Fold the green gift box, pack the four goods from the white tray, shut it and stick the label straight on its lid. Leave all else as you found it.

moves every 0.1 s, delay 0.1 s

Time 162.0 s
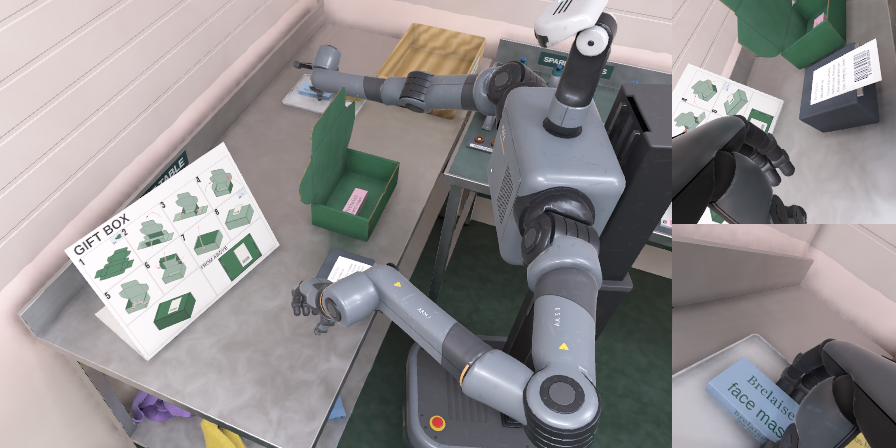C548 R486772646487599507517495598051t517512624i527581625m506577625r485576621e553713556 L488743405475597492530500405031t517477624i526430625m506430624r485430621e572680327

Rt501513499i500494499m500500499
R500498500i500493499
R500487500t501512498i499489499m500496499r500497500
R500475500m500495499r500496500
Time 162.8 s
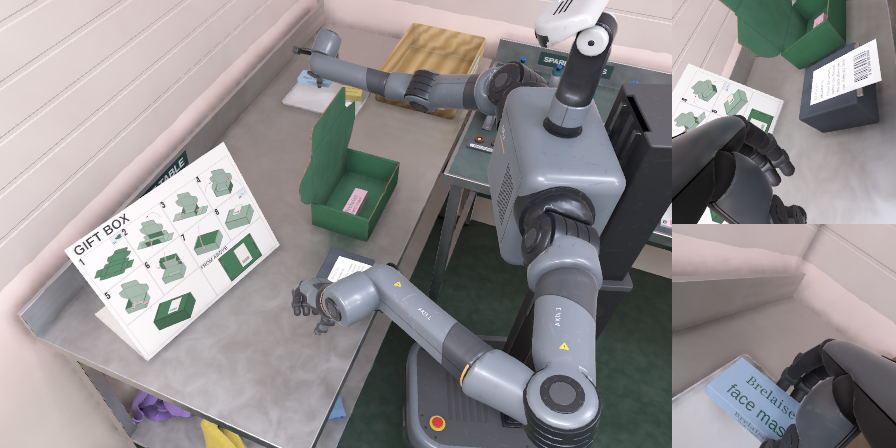C548 R486759646487599507517495598048t516514624i527580625m506577624r485574621e557714558 L488743405475597492530500405031t517477624i526430625m506430624r485430621e572680327

hold
R500500500
hold
R500495500e501495501 L500495500e500496500
R500487500e501488501 L500487500e500488500
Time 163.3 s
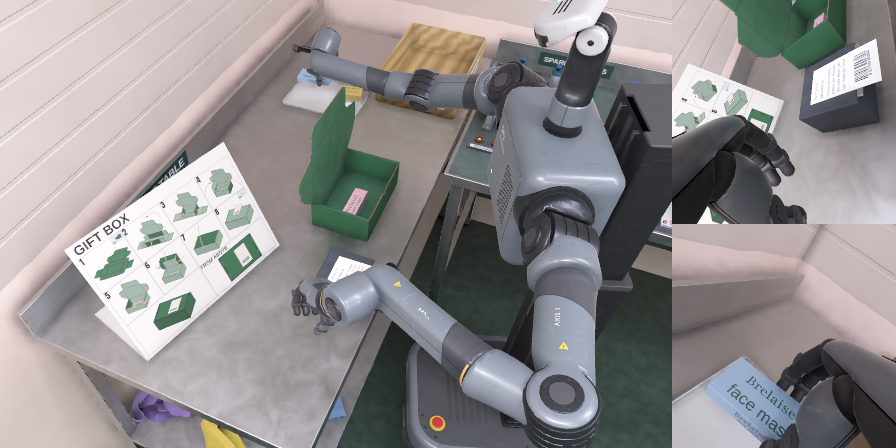C548 R486758646487599507517495598048t516514624i527580625m506577624r485574621e557714558 L488743405475597492530500405031t517477624i526430625m506430624r485430621e572680327

R500479500e501483500 L500479500e500481500
R501476500t503514498e501481500 L501476500e501478500
R501477500e501481500 L501478500e500479500
R500480500e501481500 L500481500e500481500
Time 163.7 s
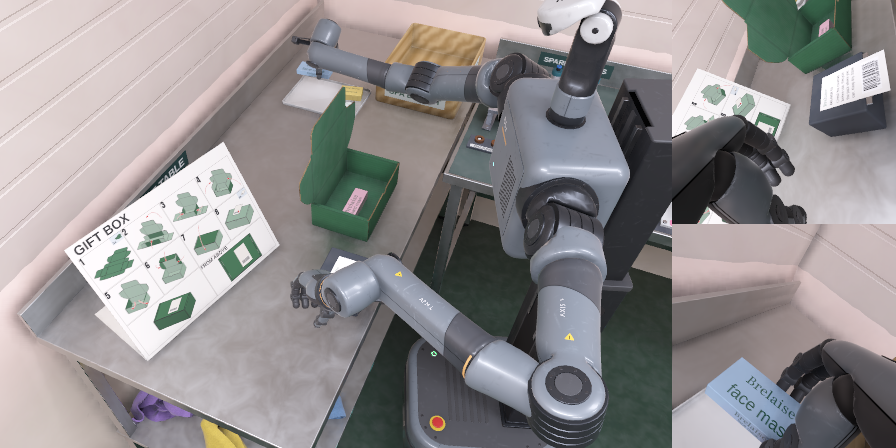C548 R486750646487599507517495598048t516514624i527580625m506577624r485574621e557707559 L488735405475597492530500405031t517477624i526430625m506430624r485430621e572673327

R500483499e500482500 L500483500e500482500
R500482500e500481499 L500482500e500482500
R500484500e500481499 L500484500e500483500
R500490500e500485499 L500491499e500489500
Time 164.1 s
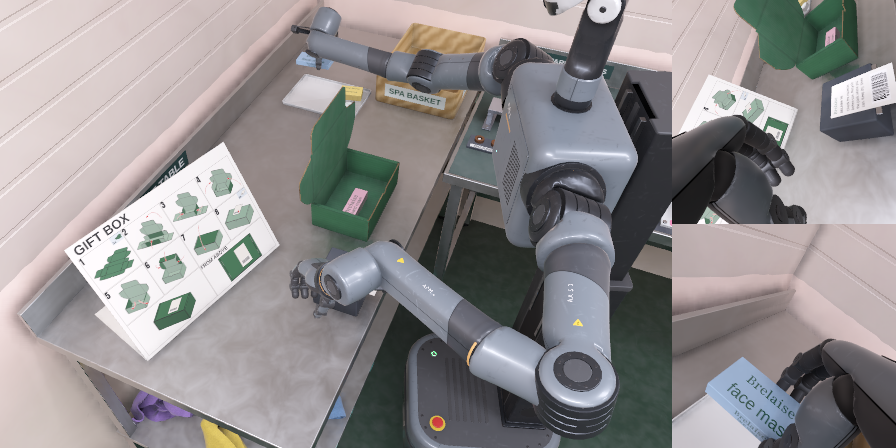C548 R486742646487599507517495598048t517514624i527580625m506577624r485574621e557699559 L488727405475597492530500405031t517477624i526430625m506430624r485430621e572664327

Re500493499
hold
hold
hold
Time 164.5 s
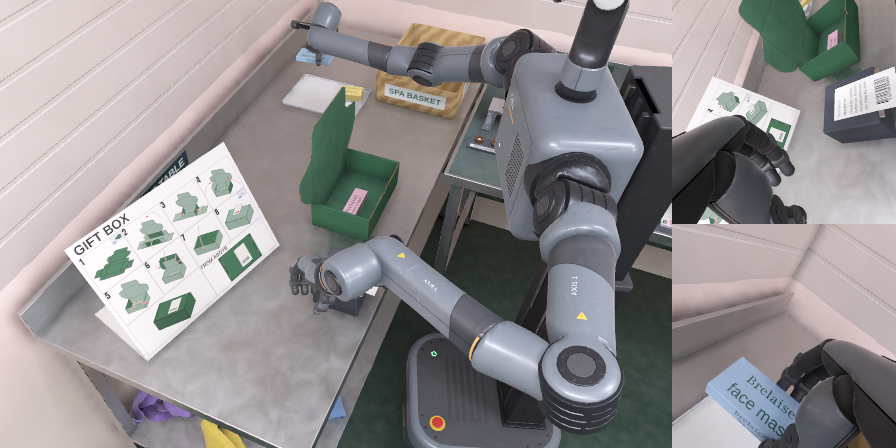C548 R486740646487599507517495598048t517514624i527580625m506577624r485574621e557695558 L488725404475597492530500405031t517477624i526430625m506430624r485430621e572662327

R512502491500497500500
R526505481500494500500 L501499500
R538507475500492500500
R543506471500490500500
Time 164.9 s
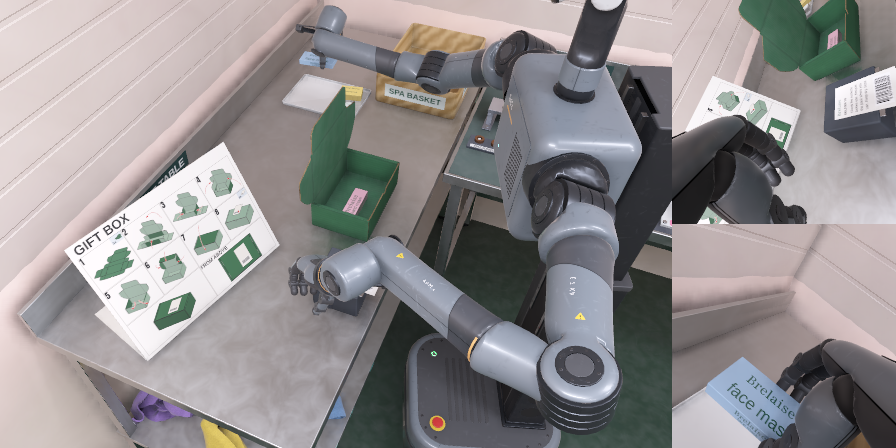C548 R491741642487599507512495599048t517514624i527580625m506577624r485574621e567703559 L488725404475597492530500405031t517477624i526430625m506430624r485430621e572662327

R546508468499489500500
R545508468499489500500
R544507468499489500500
R543507467499489500500e558513483
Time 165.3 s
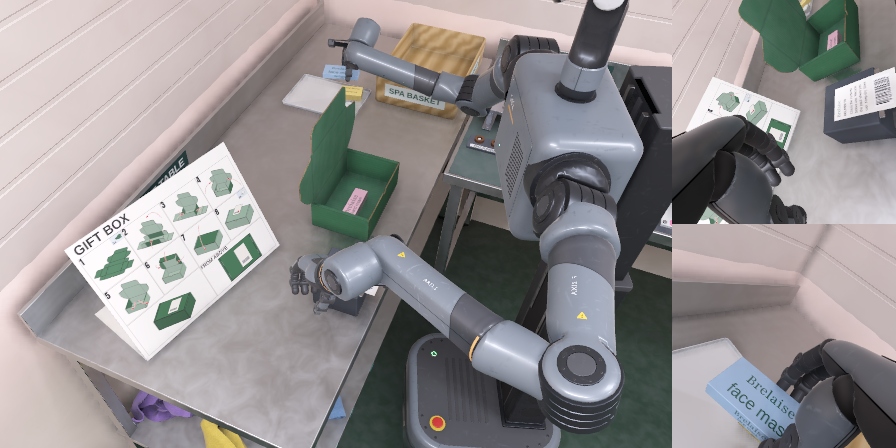C548 R510744629486599505497494600048t517514623i527580625m506577624r485574621e593717555 L488725405475597492530500405031t517477624i526430625m506430624r485430621e572661327

R538506465499488500500e555507482
R533505464500486500500
R526504462500484500500
R522503460499482499500
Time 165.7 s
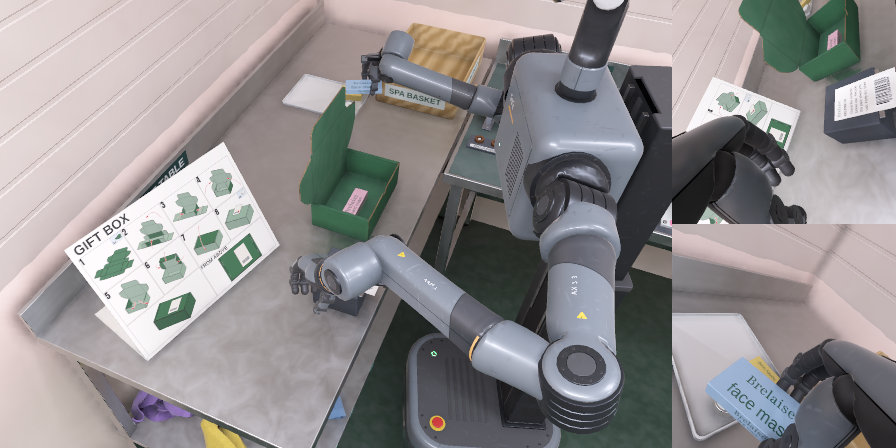C548 R527746614485599503479494598048t517514623i527580625m506577624r485574621e617721547 L488725405475597492530500405031t517477624i526430625m506430624r485430621e572661327

R518502459499481499500
R516501459499481500500
R515501459499481500500e537487486
R513501458499481500500e535484488
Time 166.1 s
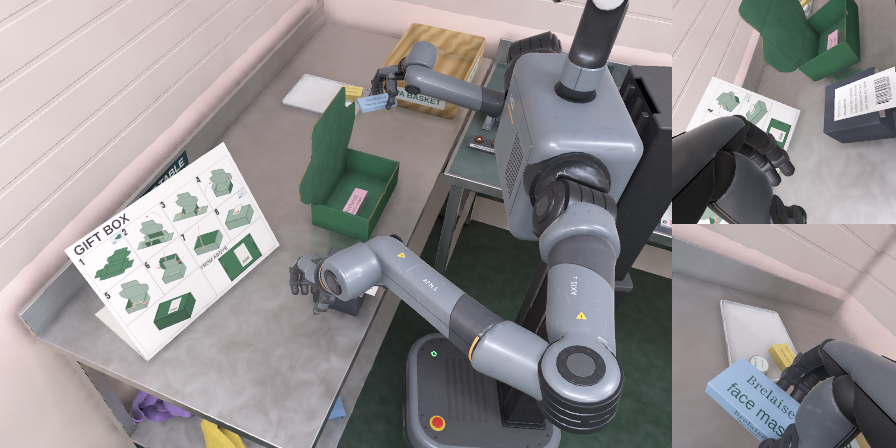C548 R535747597485599499453494588048t517514623i527580625m506577624r485574621e634719539 L488725404475597492530500405031t517477624i526430625m506430624r485430621e572661327

R507500456499481500500
R500499455499483500500
R492499453499485500500
R485499452499486500500
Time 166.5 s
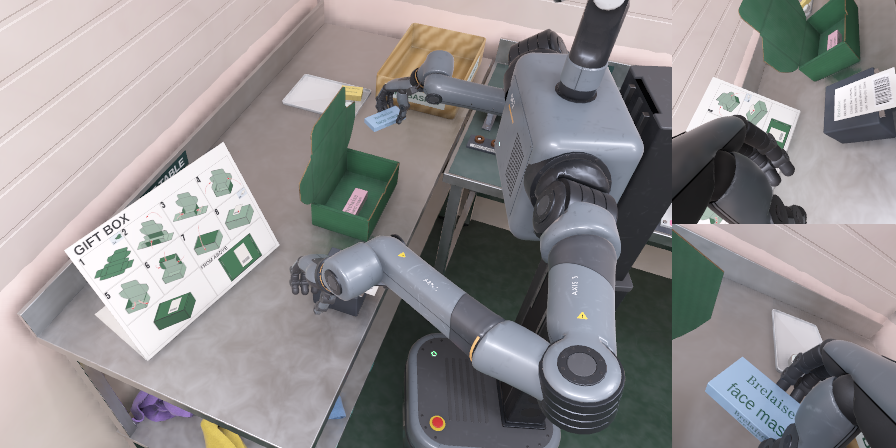C548 R538747578487599495431494572048t517514623i527580625m506577624r485574621e646714534 L489725404475597492530500405031t517477624i526430625m506430624r485430621e572661327

R481498451499486500500
R478498450499487500500
R478497451500487500500
R478497451500487500500e484507510
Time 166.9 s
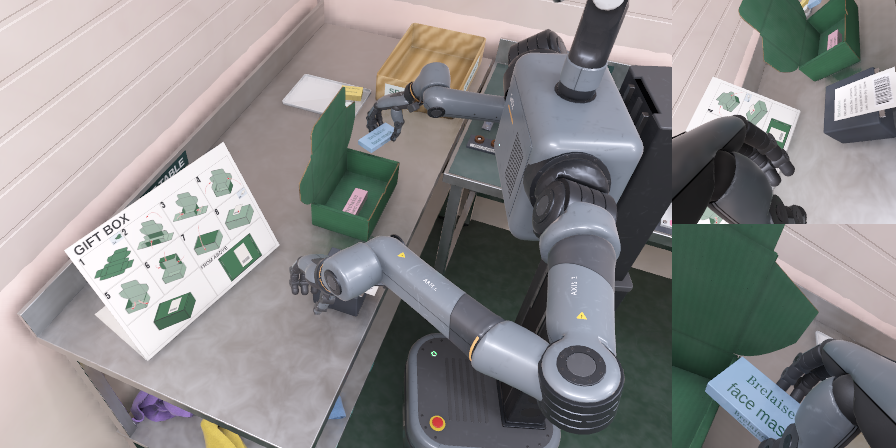C548 R530747556488599492418495557048t517514623i527580625m506577624r485574621e644715534 L488725404475597492530500405031t517477624i526430625m506430624r485430621e572661327

R478497451499487500500
R477498450499487500500
R477498450499487500500
R478497452500487500500
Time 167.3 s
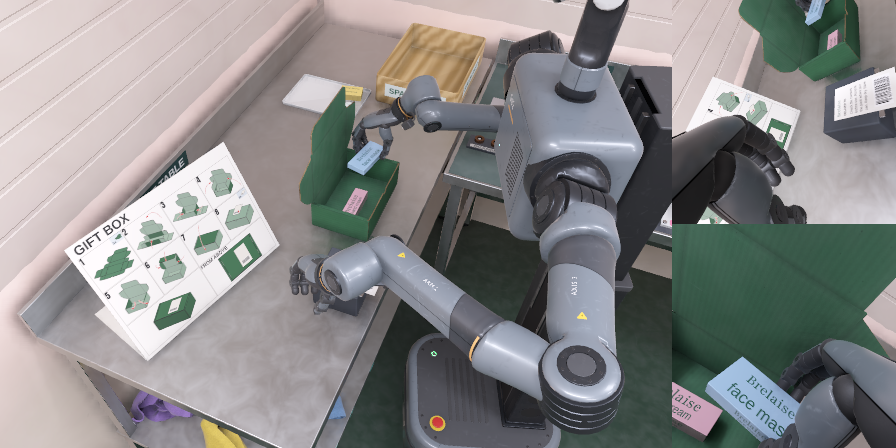C548 R521746535490599490408495540048t517514623i527580625m506577624r485574621e636719537 L488725404475597492530500405031t517477624i526430625m506430624r485430621e572661327

R481497458500489500500
R485498466499491501500
R491499480499495501500
R497499494499498500500
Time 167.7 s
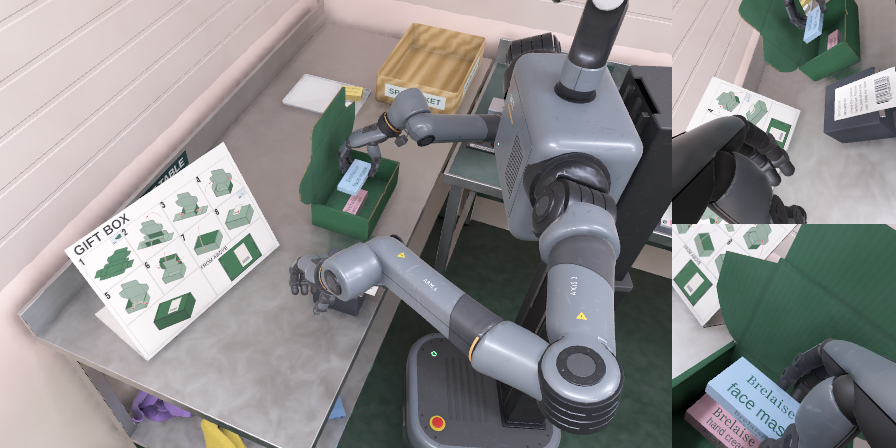C548 R512745516492599488403495524048t517514623i527580625m506577624r485574621e624724539 L488725404475597492530500405031t517477624i526430625m506430624r485430621e572661327

R500499500
hold
R500502500
R500512500
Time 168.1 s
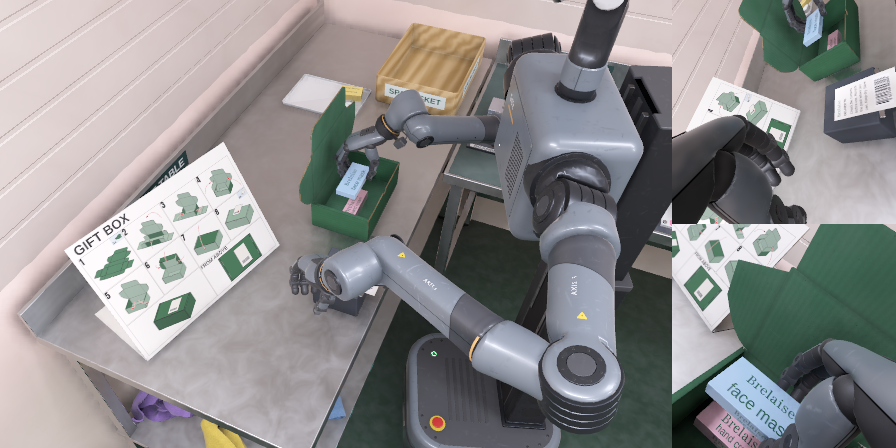C548 R512744515492599488403495523048t517514623i527580625m506577624r485574621e622724539 L488725405475597492530500405031t517477624i526430625m506430624r485430621e572661327

R501524499
R501530499
R501531500
R500526500
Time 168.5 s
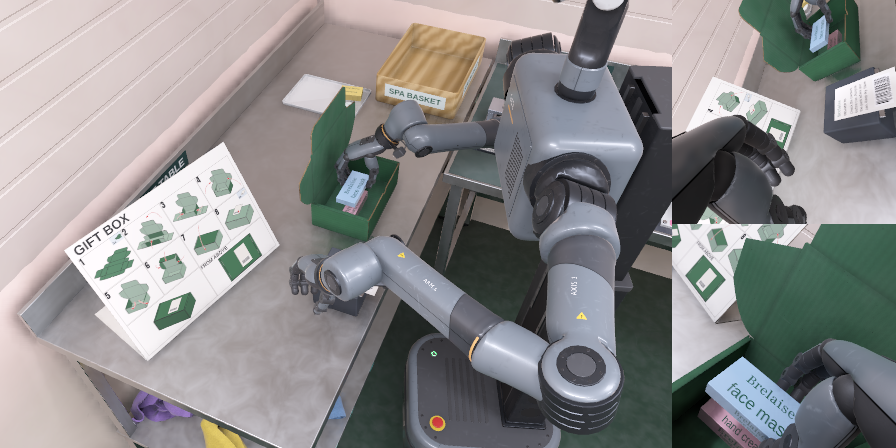C548 R512753514492599487403495523048t517514624i527580625m506577624r485574621e625724537 L488725404475597492530500405031t517477624i526430625m506430624r485430621e572661327

R500519500e503500499
R500515500e502500500
R500513500t501510499i500493500m500498500r500499500e502500498
R500508500t500503500i500498500m500499500e501500498
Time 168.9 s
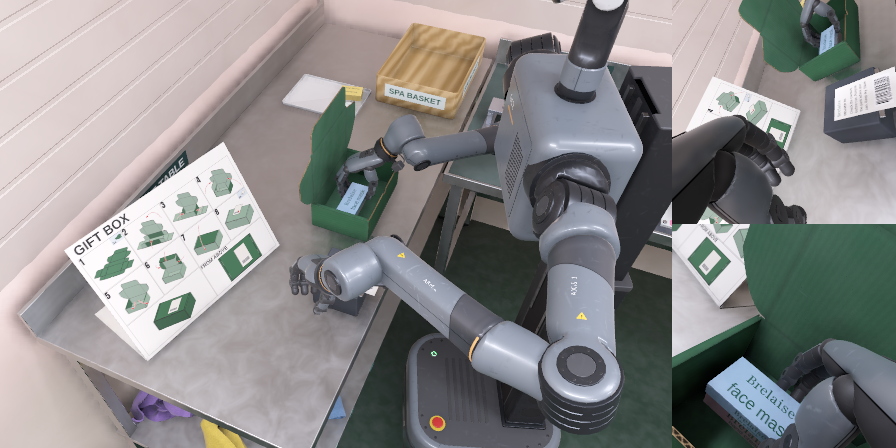C548 R511763514492599487403495523048t517514623i527580625m506577624r485574621e626724536 L488725404475597492530500405031t517477624i526430625m506430624r485430621e572661327

Rt500499500i500501500m500501500r500501500e501500499
Rt500499500m500501500r500502500
R501500500t500499500i500502500m500502500r500503500
Rt500498500i500502500m500503500r500503500
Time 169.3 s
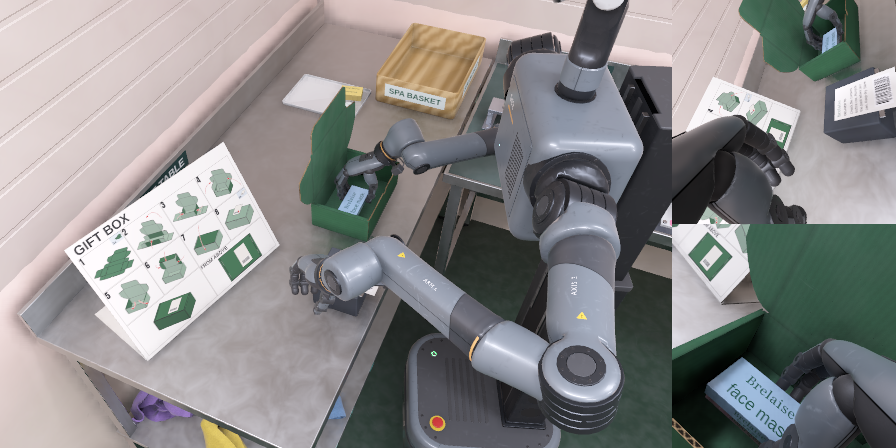C548 R511765514492599487403495523051t517512624i527582625m506579625r485575621e627724535 L488725404475597492530500405031t517477624i526430625m506430624r485430621e572661327

Rt500494500i501505500m500506500r499507500
Rt500495500m500506500r499510500
Rt500497500i500502500r499508500
Ri500499500
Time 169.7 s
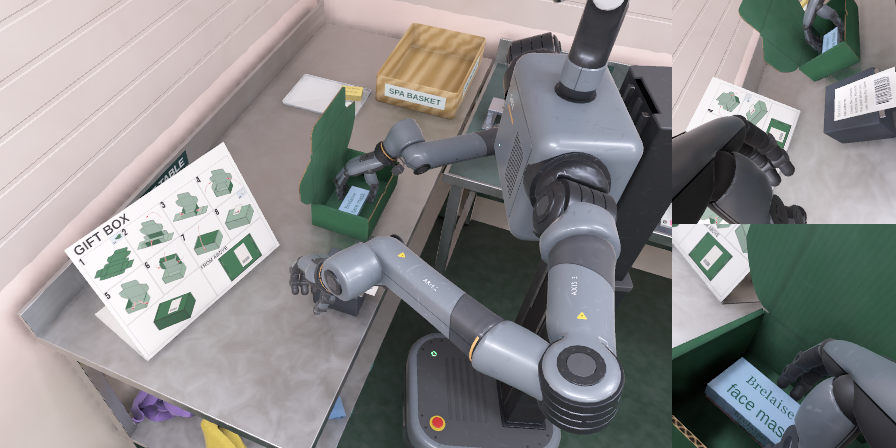C548 R512765514492599487403495523061t517508624i527587625m506584625r484583621e627724535 L488725404475597492530500405031t517477624i526430625m506430624r485430621e572661327

hold
hold
R500485500
R500470501
R502461504
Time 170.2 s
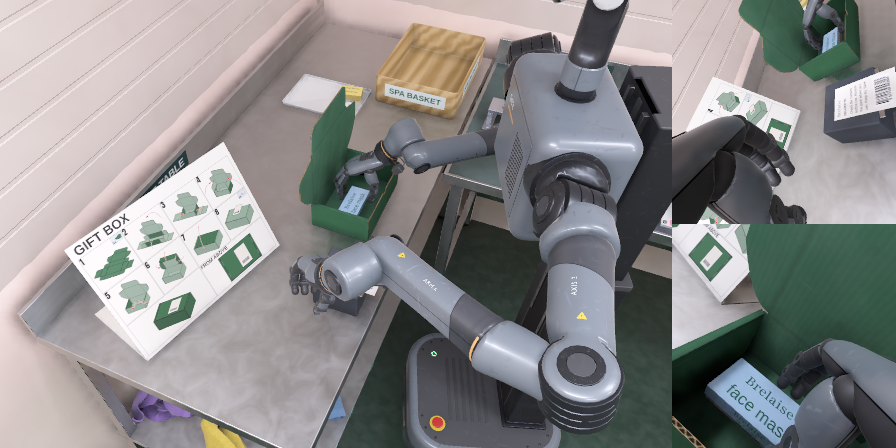C548 R512762514492599487403495523061t517507624i527585625m506585625r484586621e627724535 L488725404475597492530500405031t517477624i526430625m506430624r485430621e572661327

R506462510500501500500
R516476523
R525493535499500500500
R530501542498500500500
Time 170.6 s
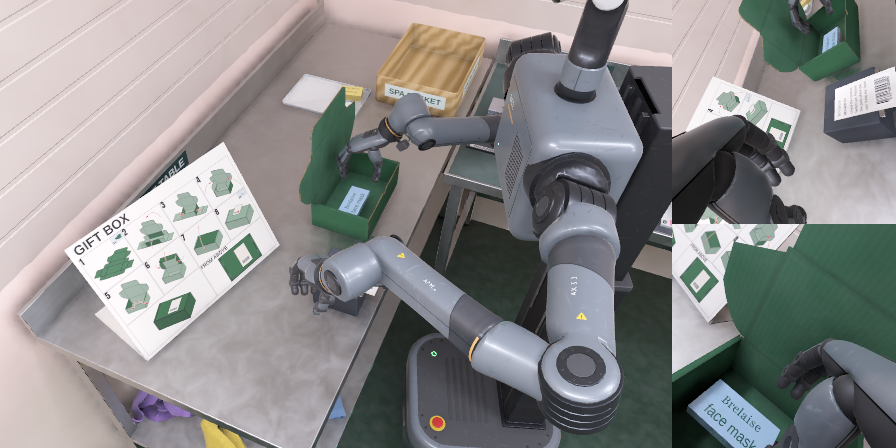C548 R515748519492599487403495524061t517507624i527585625m506585625r484586621e629722539 L488725404475597492530500405031t517477624i526430625m506430624r485430621e572661327

R531504544498500500500
R531505545498500500500
R531505545498500500500
R530504544
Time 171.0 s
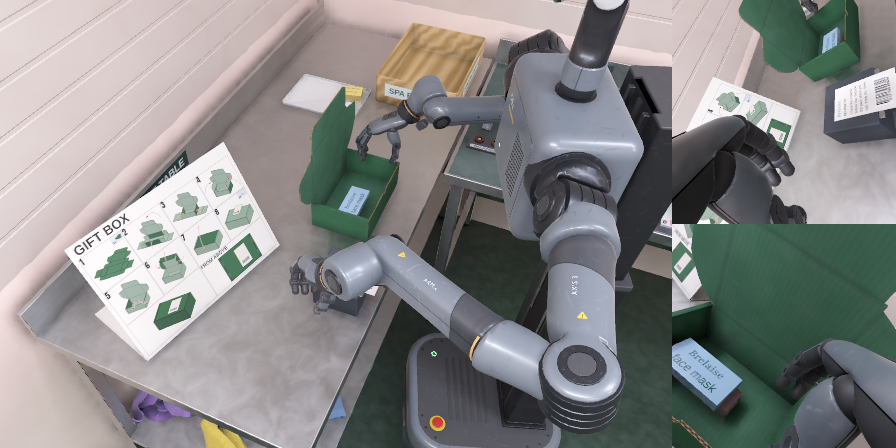C548 R528749538491598484403495523061t517507624i527585625m506585625r484586621e646709542 L488725405475597492530500405031t517477624i526430625m506430624r485430621e572661327

R527503543499501500500t500497500i500503500m500503500r500503500
R520502542t500492500i501509500m500509500r499508500
R510500540502500500500t500487500i501513500m500513500r499513500
R498496538509500499500t500490500
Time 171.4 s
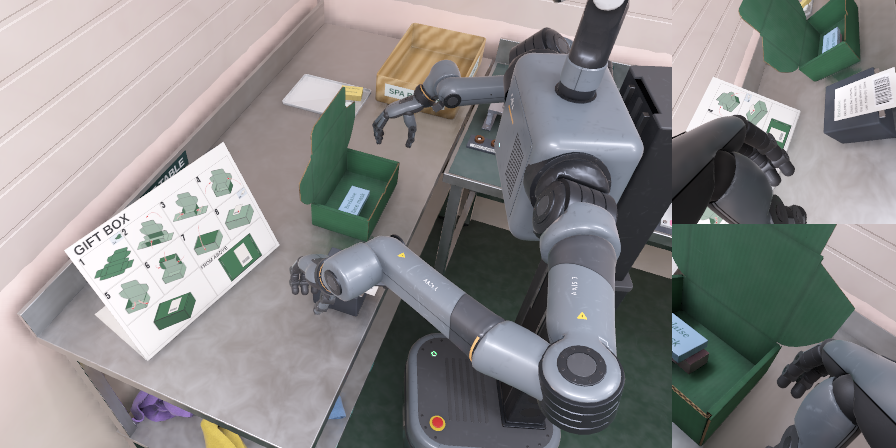C548 R539751556491598483403495524067t517505624i527589625m506589625r484589621e655696545 L489725404475597492530500405031t517477624i526430625m506430624r485430621e572661327

R487493535515500498500
R477491532518500497500
R471490530519500497500
R469490530519499498500
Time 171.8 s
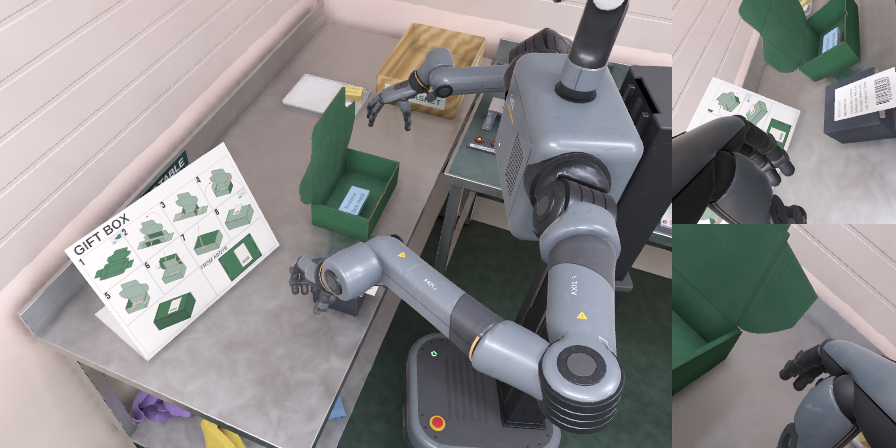C548 R535748572494600501403493522087t517495624i528599625m506599625r483599621e650696551 L488725404475597492530500405031t517477624i526430625m506430624r485430621e572661327

R469490531519499498500
R472492533519500498500
R475494534518500498500
R480499538514500498500 L500500500
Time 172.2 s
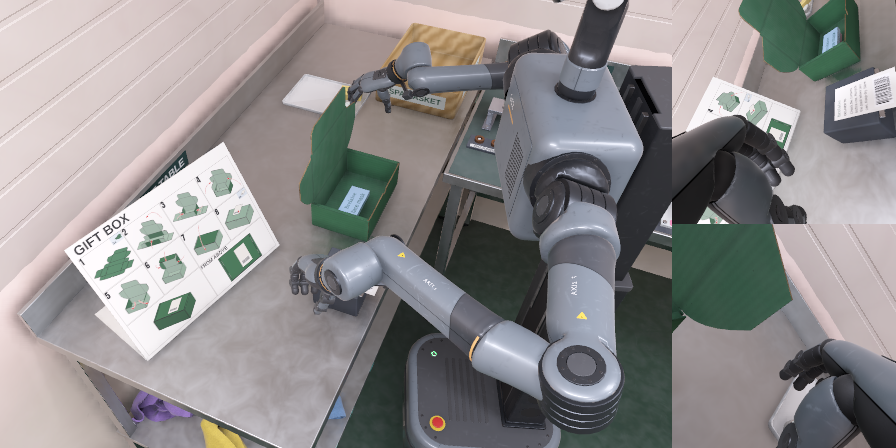C548 R522744587497596529402491519088t517495624i528599625m506599625r483599621e636700559 L488725404475597492530500405031t517477624i526430625m506430624r485430621e572661327

R484503542510500499500e480497513
R490507546506500500500
R494510550504499500500
R496512551503500500500
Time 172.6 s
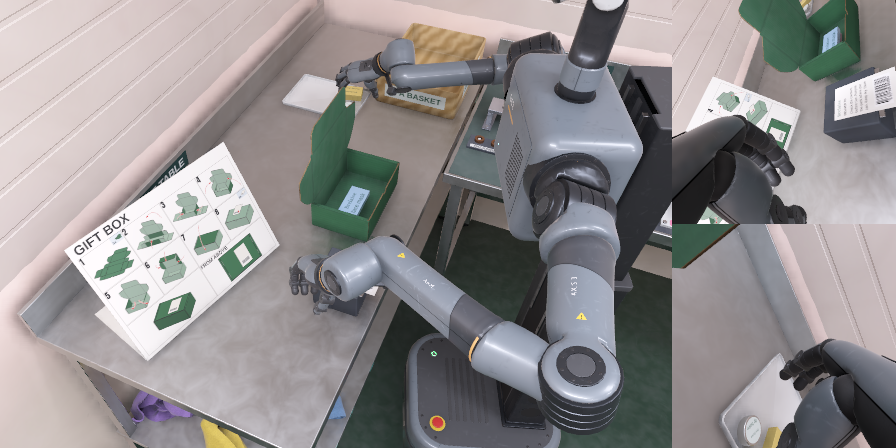C548 R515745606499590543402490518088t517495624i528599625m506599625r483599621e627700565 L488725404475597492530500405031t517477624i526430625m506430624r485430621e572662327

R497513551503500500500
R497513551504500500500
R497513550504500500500
R496512543503500500500
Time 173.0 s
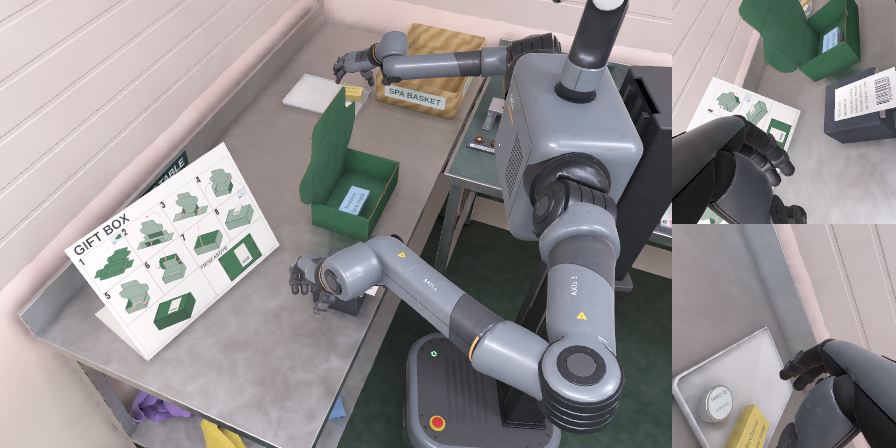C548 R513750628500588548402490517088t517495624i528599625m506599625r483599621e619698569 L488725405475597492530500405031t517477624i526430625m506430624r485430621e572661327

R497509535
R499504519
R501501506501500501500
hold
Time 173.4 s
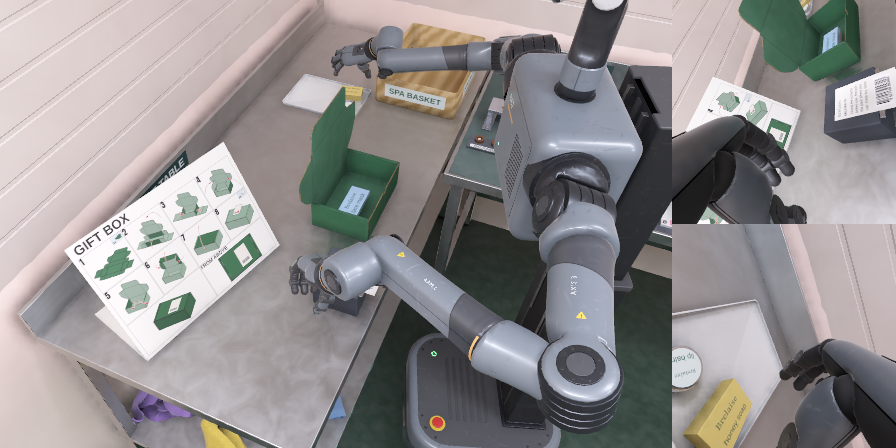C548 R511754643500587550402490517088t517495624i528599625m506599625r483599621e610696572 L488725405475597492530500405031t517477624i526430625m506430624r485430621e572661327

hold
hold
R500501500
R500501500
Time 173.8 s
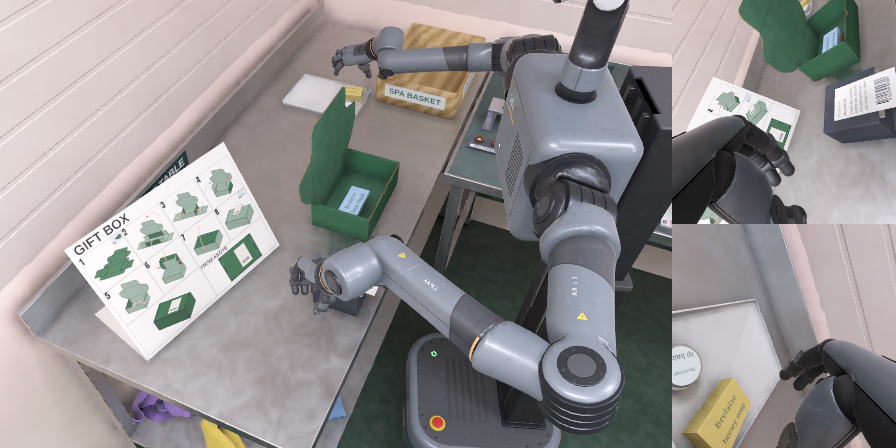C548 R512754643499586551402489517088t517495624i528599625m506599625r483599621e611697571 L488725404475597492530500405031t517477624i526430625m506430624r485430621e572661327

R500502500
hold
hold
hold
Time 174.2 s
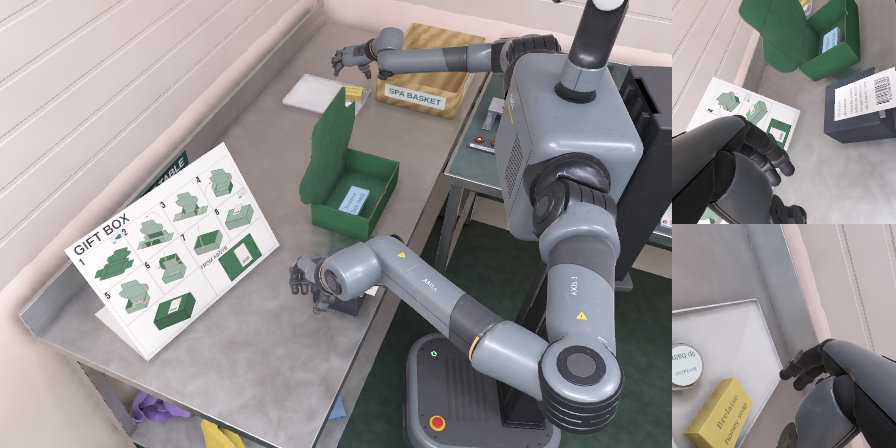C548 R512754643499586551402489517088t517495624i528599625m506599625r483599621e610697571 L488725405475597492530500405031t517477624i526430625m506430624r485430621e572662327

R500512498t500501500r500497500
R499523496t500505501i500498500m500498500
R499529496t500502500r500499500
R497528497t500502500i500499500m500499500r500499500
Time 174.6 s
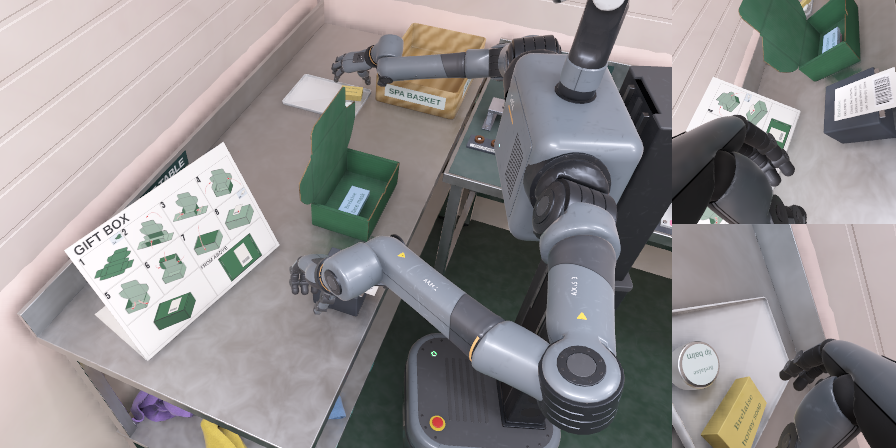C548 R511761642499586551402489517084t517497624i528598625m506598625r483597621e609700570 L488725405475597492530500405031t517477624i526430625m506430624r485430621e572662327

R498524498t500507501i500497501m500498500
R497517499t500501500i500499500m500499500
R496513500t500498499
R496509501t500496499i500501499
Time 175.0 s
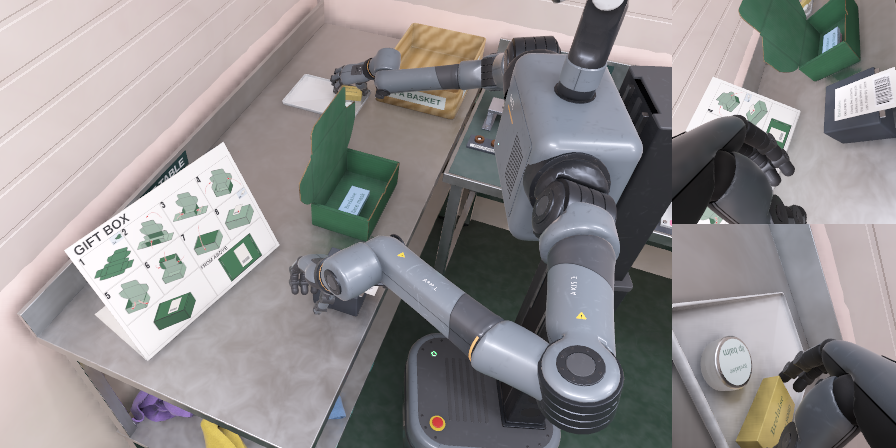C548 R510770642499586551402489517079t517500624i528595625m506596624r483596621e605705566 L488725405475597492530500405031t517477624i526430625m506430624r485430621e572661327

R496504501
R499503500
R501502501
R501502501500500500500t502504500i500497500m500497500r500498500
Rt502509500i499491500m500491500r501493500
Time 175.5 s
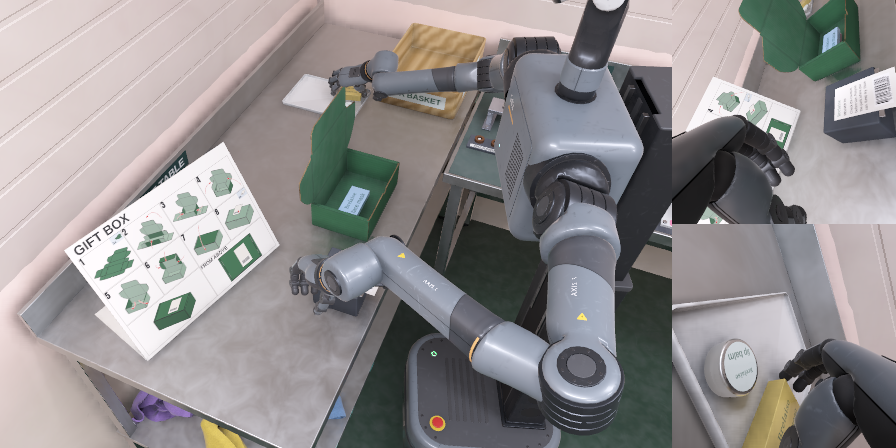C548 R509771642500586551402489517084t515496623i528596625m506596624r483596621e602706566 L488725404475597492530500405031t517477624i526430625m506430624r485430621e572662327

Rt501513500i499487500m500488500r501489500
Rt501515501i499488500m500488500r501489500
Rt502505501i500499500m500499500
R500501500t502510501i500499500 L500500500
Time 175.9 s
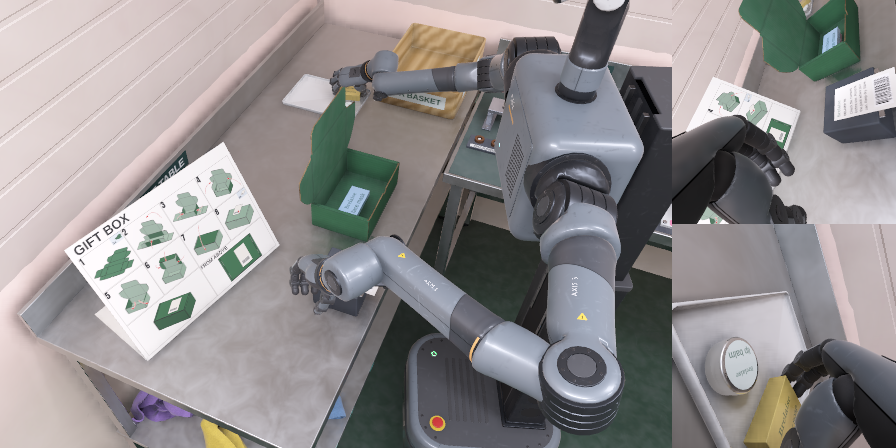C548 R509772642500586551402490517068t515502623i527586625m506587625r484586621e602706566 L488725404475597492530500405031t517477624i526430625m506430624r485430621e572662327

Rt502516501i500496501m500499500
Ri500494500m500497499
R500499500t503515500i499492500m500495499
R500489501m500494499
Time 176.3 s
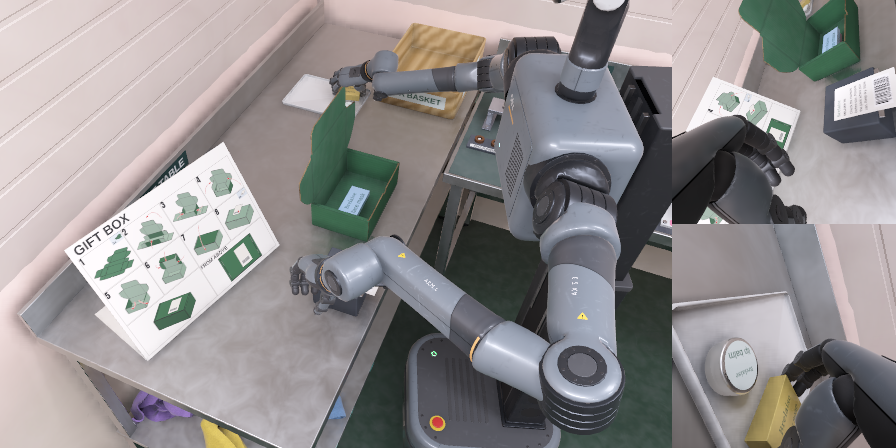C548 R509771642500586551402490517068t515504624i527588625m506589625r484583621e602707566 L489725404475597492530500405031t517477624i526430625m506430624r485430621e572661327

R500476501
R500468500t501513500
R501468500
R501480500 L500500500
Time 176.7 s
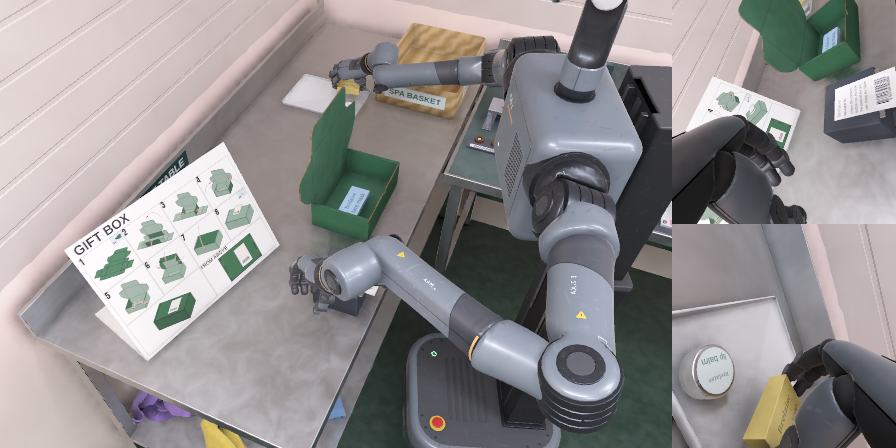C548 R509763642500586551402489517067t516504624i527588625m506589624r484583621e606703568 L488725405475597492530500405031t517477624i526430625m506430624r485430621e572661327

hold
hold
hold
R500499500
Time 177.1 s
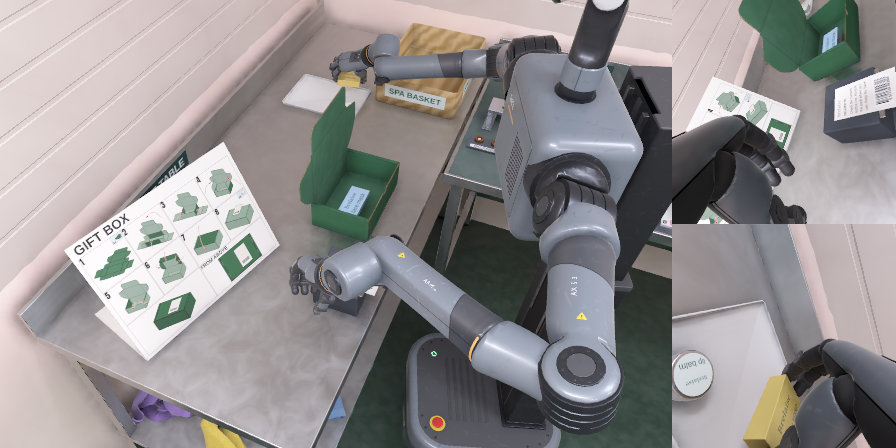C548 R509758642500586551402489517067t516504624i527588625m506589624r484583621e608700570 L488725405475597492530500405031t517477624i526430625m506430624r485430621e572662327

Rt500513500
R501498499
R501497500
hold
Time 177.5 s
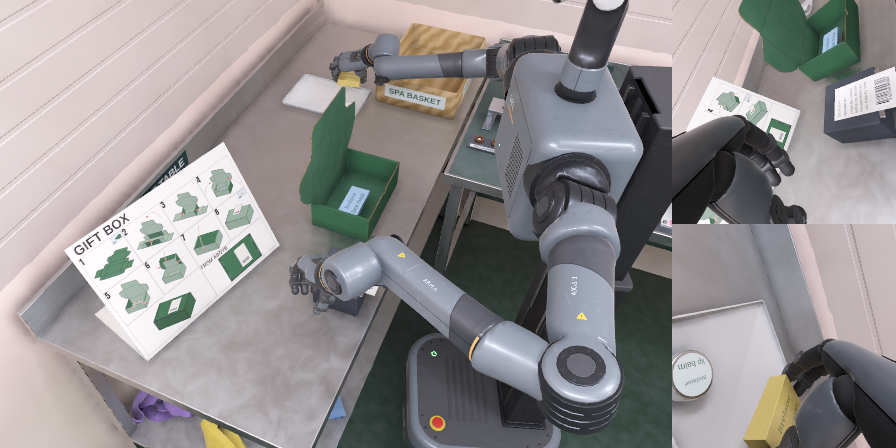C548 R509758642500586551402489517067t516504624i527588625m506589624r484583621e608700570 L488725405475597492530500405031t517477624i526430625m506430624r485430621e572662327

R500499500
hold
hold
R505499486500501500500
R511499472
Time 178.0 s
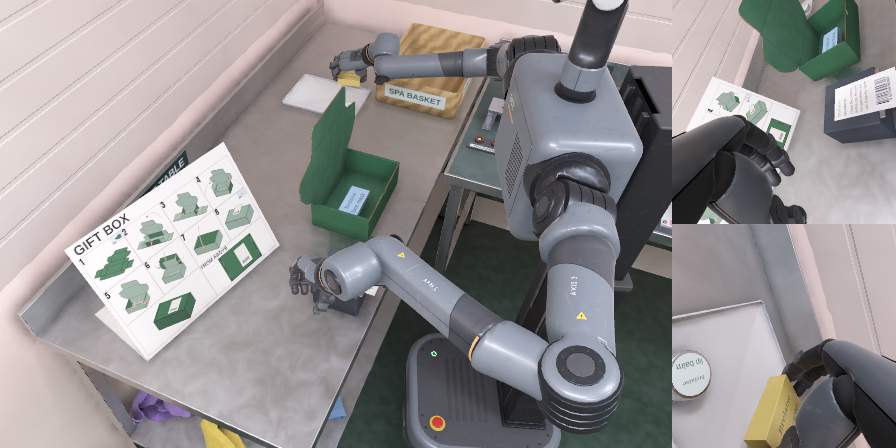C548 R509758642500586551402489517067t516504624i527587625m506589624r484583621e608700570 L488725405475597492530500405031t517477624i526430625m506430624r485430621e572662327

R516498461500502500500
R519497455
R520498452500502500500
R519498451500502500500
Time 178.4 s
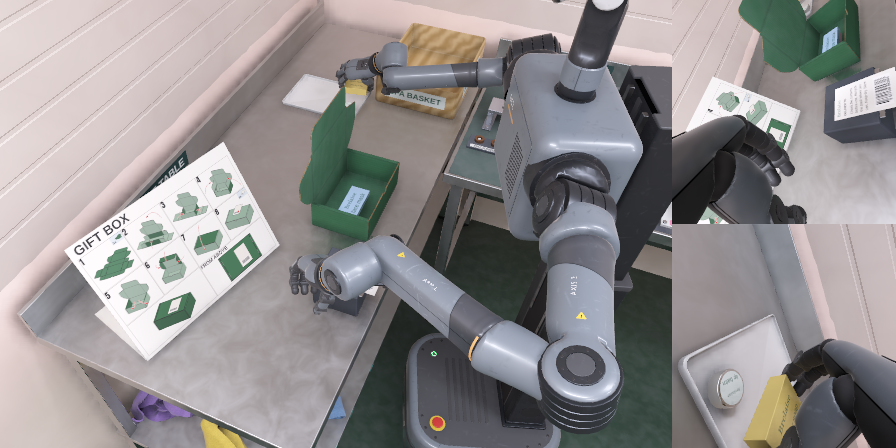C548 R515757627501586551402489519067t516504624i527587625m506589624r484583621e620704564 L488725405475597492530500405031t517477624i526430625m506430624r485430621e572662327

R519498451499502500500
R519498451499502499500
R519498451500502499500e524505478
R519498451500502500500t500513500i500492500m500495500e523505477
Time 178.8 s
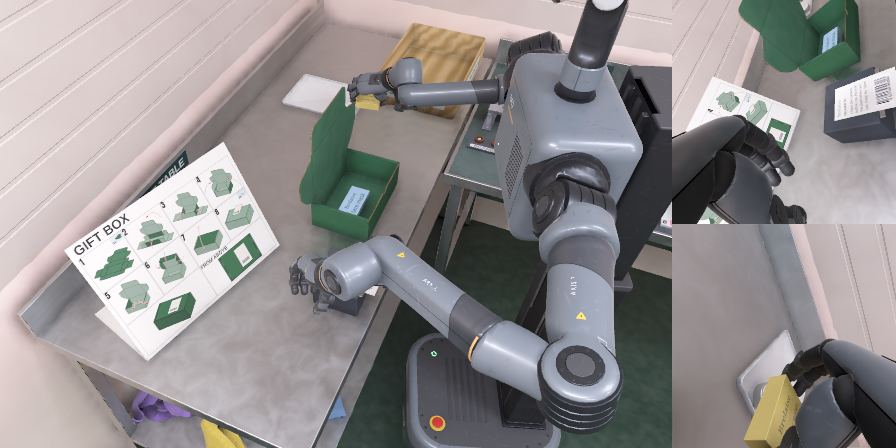C548 R524756606502586551403489522067t516504624i527587625m506589624r484583621e633709554 L488725405475597492530500405031t517477624i526430625m506430624r485430621e572662327

R519498451500502500500e522505475
R520498451500502499500e521505474
R520498451499502499500e520503473
R519499451499502500500e518502473
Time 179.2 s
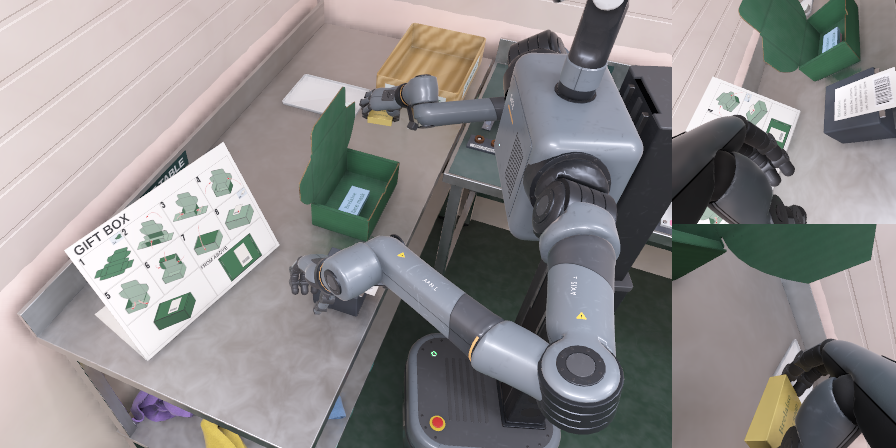C548 R533754585504586551404489525067t515504624i527587625m506589624r484583621e643711543 L488725405475597492530500405031t517477624i526430625m506430624r485430621e572662327

R516497451500502500500e515502475
R513494451500503499500e510503477
R503488453500505499500
R494484455500507500500
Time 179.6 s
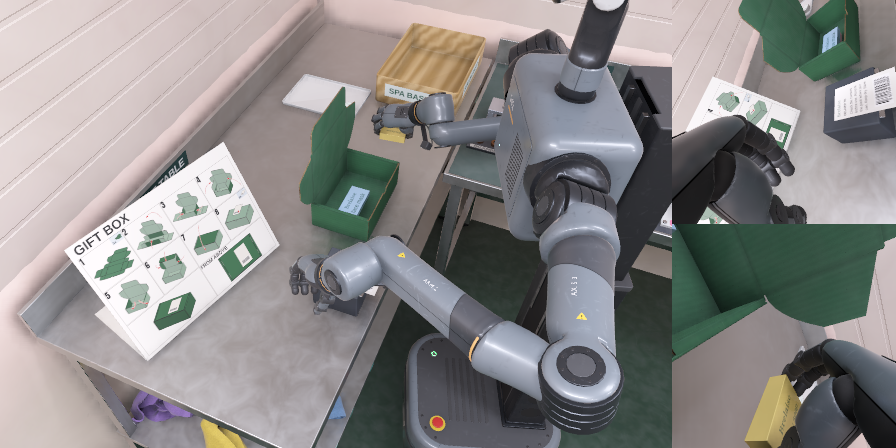C548 R540753564506586551405489529067t515504623i527587625m506589625r484583621e649712532 L488725405475597492530500405031t517477624i526430625m506430624r485430621e572662327

R483483457499507500500
R475484460499506499500
R468489463
R464494466500501499500
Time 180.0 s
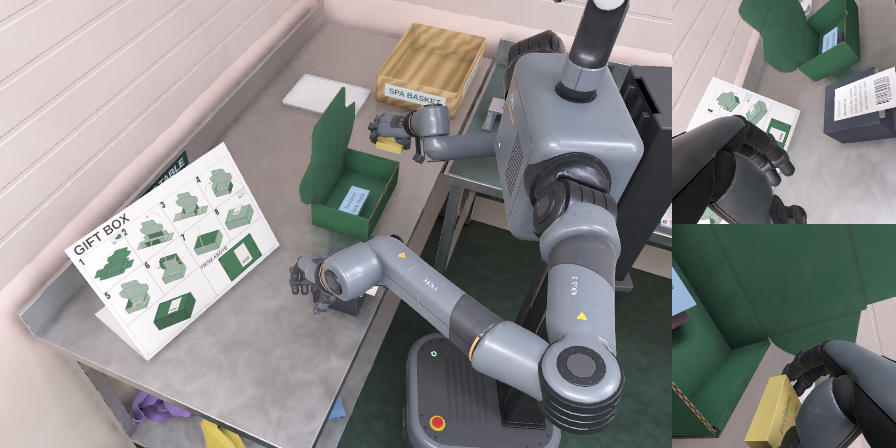C548 R534746545511586550409489539067t515504623i527587625m506589625r484583621e638723525 L488725405475597492530500405031t517477624i526430625m506430624r485430621e572662327

R466497471
R473498478
R485499488
hold
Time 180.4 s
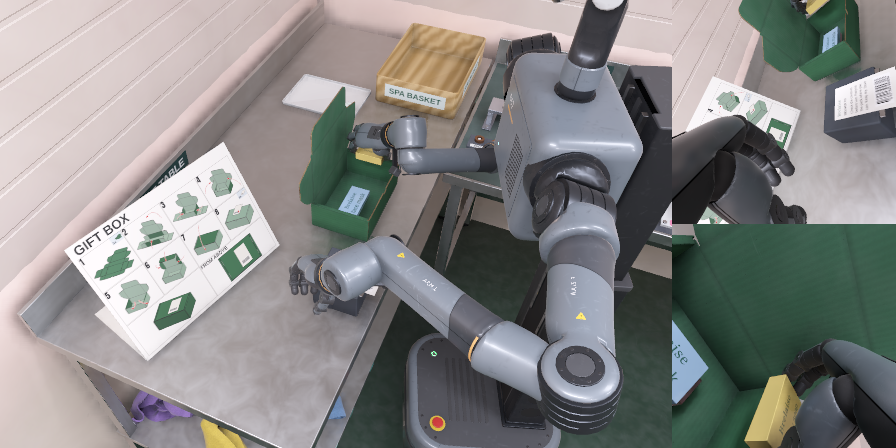C548 R520744533512586550409490540067t515504623i527587625m506589625r484583621e619731520 L488725404475597492530500405031t517477624i526430625m506430624r485430621e572661327

R501500500500500501500
hold
hold
hold
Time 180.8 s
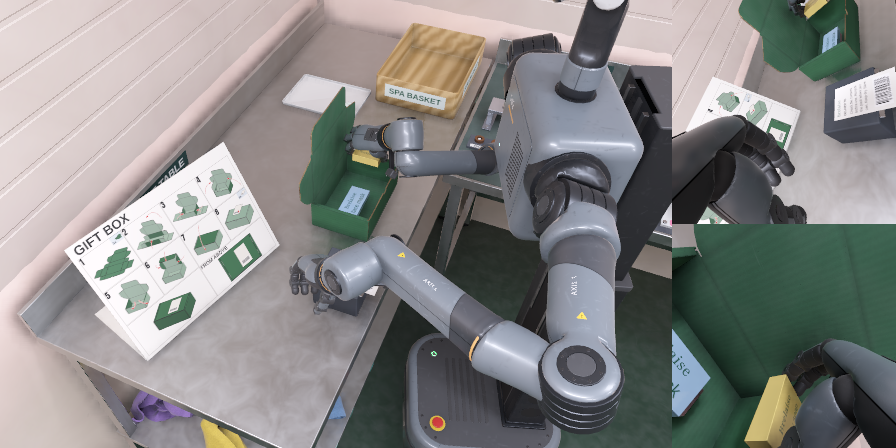C548 R520744532512586550409489540067t515504623i527587625m506589625r484583621e618732519 L488725405475597492530500405031t517477624i526430625m506430624r485430621e572661327

hold
R500501501
hold
R499501500
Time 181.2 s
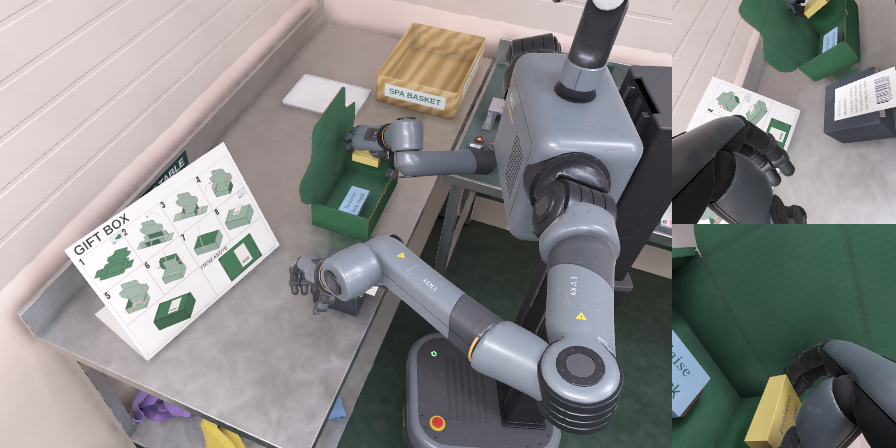C548 R519744532512586550409489540067t515504623i527587625m506589625r484583621e618732520 L488725404475597492530500405031t517477624i526430625m506430624r485430621e572662327

hold
L500500499
hold
R501506499
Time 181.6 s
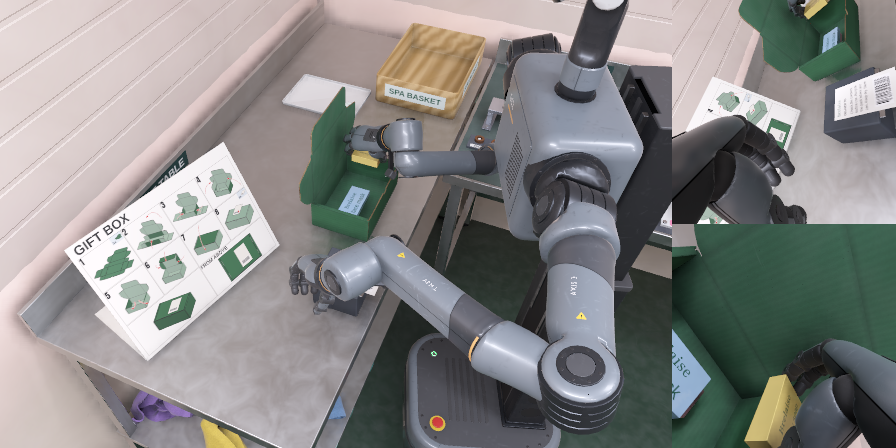C548 R519744532512586550409489540067t515504623i527587625m506589625r484583621e618732519 L488725404475597492530500405031t517477624i526430625m506430624r485430621e572661327

R501517498e504499503
R500527498t502513500m500494500e506498504
R499532499e507498503
R500533500
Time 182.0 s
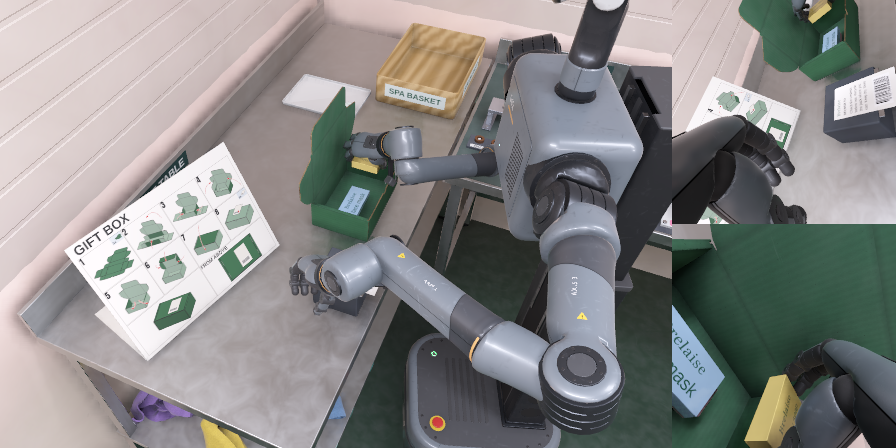C548 R519751531512586550409489540067t515504623i527587625m506589625r484583621e620731520 L488725404475597492530500405031t517477624i526430625m506430624r485430621e572661327

R501533501 L500500501
R501528500
R501520500
R500515500
